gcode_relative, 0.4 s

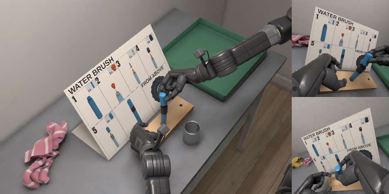R 506 -79 174, 16 81 -56, 92 -32 -21, 8, tips 15 30 124, 15 62 125, 7 46 63, -10 43 56, -22 42 51. L 494 9 100, 9 -81 -58, -99 -10 -1, 22, tips 15 -21 124, 15 -73 125, 6 -44 74, -10 -40 66, -22 -39 60. Camera 132 521 1008, 39 -52 -76, -82 -58 -2

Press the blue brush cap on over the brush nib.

T1 G91 G1 X1.1 Y-1.1 Z-2.9 A0.0 B0.0 C0.0 S0.0
T2 G91 G1 X0.0 Y0.0 Z0.0 A0.0 B0.0 C0.0 S21.8
